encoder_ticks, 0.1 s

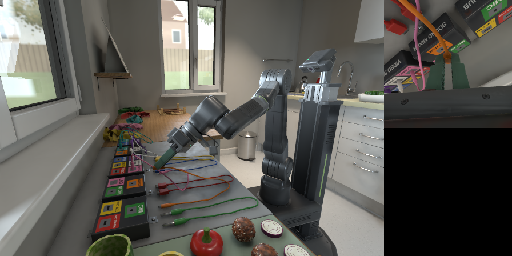R joints -30 24 77 -36 44 -96, 661 186 858, 73 -5 -68, 40 83 38, 9. Torso joints 96. Base. Camera 712 714 1103, -27 -93 -25, -96 28 -2
1703,2316,2929,1634,2543,953,9,96,0,0,2048

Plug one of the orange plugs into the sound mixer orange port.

1718,2313,2894,1673,2568,1117,0,96,0,0,2048
